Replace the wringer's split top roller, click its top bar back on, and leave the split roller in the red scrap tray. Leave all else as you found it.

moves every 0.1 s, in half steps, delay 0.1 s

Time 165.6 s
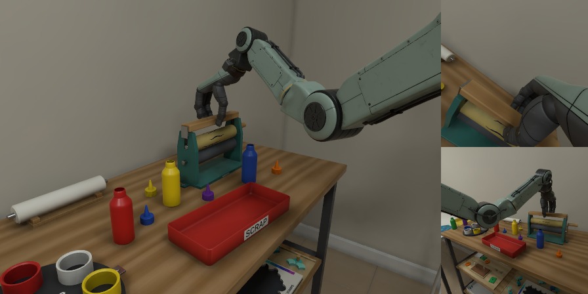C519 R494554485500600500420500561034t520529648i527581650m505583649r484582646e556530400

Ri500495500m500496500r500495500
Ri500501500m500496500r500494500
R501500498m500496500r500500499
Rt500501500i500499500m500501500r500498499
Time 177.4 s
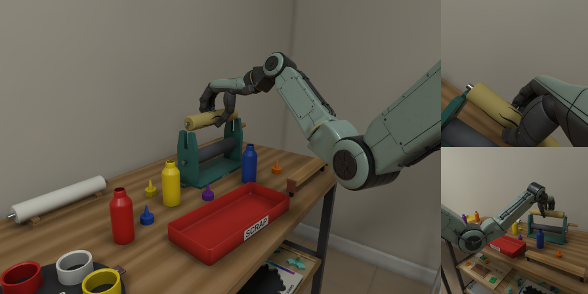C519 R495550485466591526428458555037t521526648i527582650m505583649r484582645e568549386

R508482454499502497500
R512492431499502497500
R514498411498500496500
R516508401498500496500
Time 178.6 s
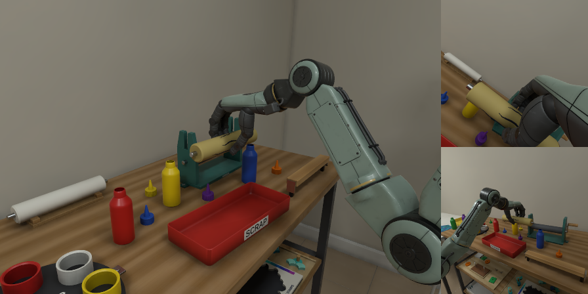C519 R504556431473593524428464559037t520526648i527582650m505583649r484582645e580569347

R512558415492500491500
R511562433493500492500
R507562451493500492500
R504552472
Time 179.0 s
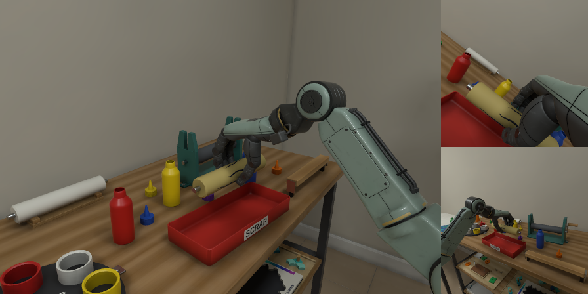C519 R507569412479596520427471562037t520526648i527582650m505583649r484582645e589572331

R502538489
R501520498
Rt499528492
hold
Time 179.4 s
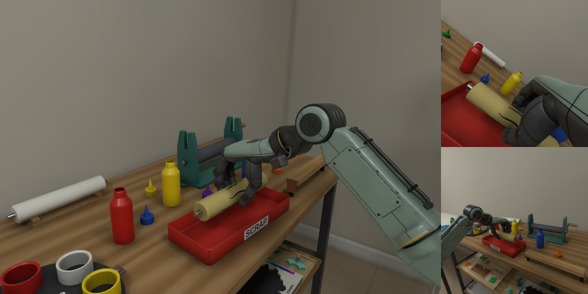C519 R508578409481597518426474562037t521526648i527582650m505583649r484582645e593572326

hold
R501510498
R499526497500502500500
R499536497
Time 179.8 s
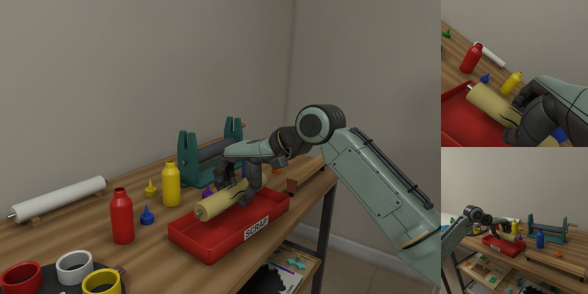C519 R508579409481597518426474562037t520526648i527582650m505583649r484582646e593572326

R499536497500502500500
R501532498
R501524498
R501518498
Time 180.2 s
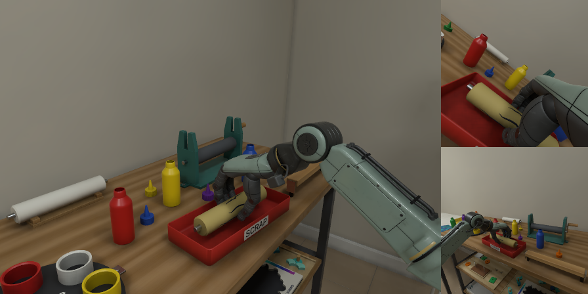C519 R508588408482597517427475563037t520526648i527582650m505583649r484582646e596572323

R500514500
R500508500
hold
hold
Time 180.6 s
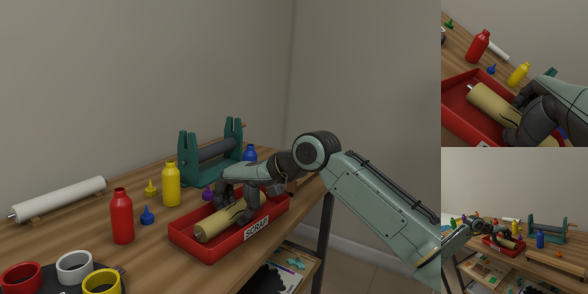C519 R508591408482597518427475563037t520526648i527582650m505583649r484582646e597572322

R500502500t499521495i500488497m501495499
Rt499507499i500496499m500498500r500499500
Rt500499500i500501500m499500500r500501500
Rm500500499
Rt500499500m500501499r500501500
Rt500498500i500500499
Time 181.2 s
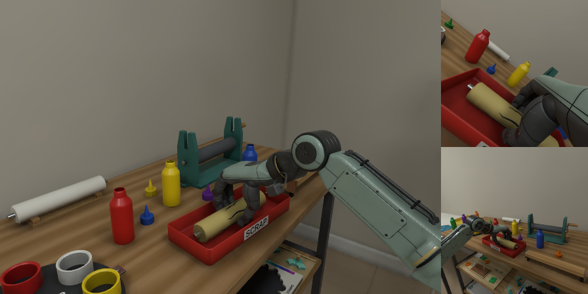C519 R507591408482597517427475563040t520525648i527585650m504584650r483584646e597572322

Rt500496500i500502500m500503500r500503500
Rt500495500i500503500m500503500r500504499
Rt500494500r500502500
Rt500494500i500501500
